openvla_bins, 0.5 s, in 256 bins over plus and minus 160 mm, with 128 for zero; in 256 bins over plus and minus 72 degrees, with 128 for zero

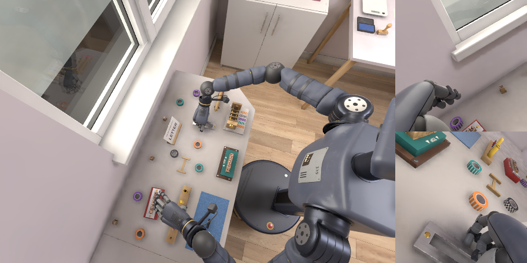R 35 -38 1031, 2 37 93, -30 89 -35, 22, tips 16 21 106, 17 71 107, 7 44 70, -10 40 63, -21 39 57. L -100 279 738, -20 0 98, 84 52 17, 96, tips 15 12 123, 21 -106 124, 4 -106 125, -13 -107 122, -28 -104 102. Base. Camera 1720, -2 -37 -93

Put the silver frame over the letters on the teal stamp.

133 128 106 128 124 119 19 128 128 128 128 127 128 128 128 125 128 128 125 128 129 125 128 128 128 128 128 128 255 128 128 128 128 128 128 128 128 128 128 128 128 128 128 128 128 128 128
